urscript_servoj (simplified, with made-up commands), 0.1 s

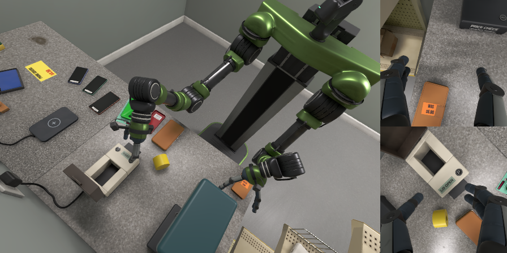R joints 4 57 80 33 -97 128, 784 -218 147, 31 -6 -95, -52 -85 -11, 81, tips 0 -49 146, 12 49 147, -12 49 147. L joints 2 24 131 34 -111 112, 592 201 82, 57 16 -80, 22 -98 -4, 126, tips 0 75 145, 12 -74 147, -12 -74 147. Torso joints 470. Camera 917 32 774, -50 -22 -84, -67 71 21
right: servoj([0.0708, 1.0020, 1.4013, 0.5675, -1.6875, 2.2373])
right: rq_move(91)
right: set_thumb([0.000, -0.049, 0.146])
right: set_index([0.012, 0.049, 0.147])
right: set_middle([-0.012, 0.049, 0.147])
left: servoj([0.0355, 0.4269, 2.2910, 0.5938, -1.9315, 1.9496])
left: rq_move(0)
left: set_thumb([0.000, 0.075, 0.145])
left: set_index([0.012, -0.074, 0.147])
left: set_middle([-0.012, -0.074, 0.147])
set_torso([0.470])

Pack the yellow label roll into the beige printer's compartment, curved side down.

right: servoj([-0.0201, 0.9109, 1.5783, 0.5282, -1.8075, 2.2966])
right: rq_move(127)
right: set_thumb([0.000, -0.035, 0.145])
right: set_index([0.012, 0.038, 0.146])
right: set_middle([-0.012, 0.038, 0.146])
